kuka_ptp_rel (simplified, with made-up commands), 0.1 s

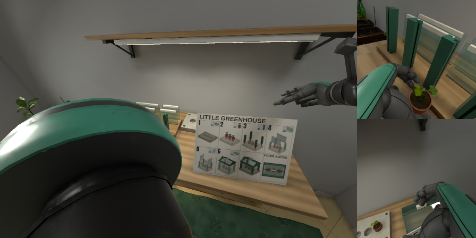R joints 94 3 -83 62 81 -40 70, 588 227 368, -12 73 -67, 99 15 -1, 66, tips 15 6 124, 24 87 126, 6 87 125, -10 40 66, -22 39 60. L joints -28 2 59 111 13 -40 78, 192 671 59, 69 22 -69, 31 -95 1, 61, tips 16 -10 124, 24 -86 126, 6 -86 125, -10 -40 65, -21 -39 59. Torso joints 334. Base. Head 60 35. Camera 64 76 586, 39 70 -60, 86 -51 -4

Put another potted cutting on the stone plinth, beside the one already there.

R: GRIP(66.0)
L: PTP_REL {A1 0.12, A2 0.05, A3 -0.05, A4 -0.13, A5 -0.10, A6 0.03, A7 0.02}
L: GRIP(57.7)
L: SET_index({index_x 0.0, index_y 2.3, index_z 0.0})
L: SET_middle({middle_x 0.5, middle_y 0.9, middle_z 0.0})
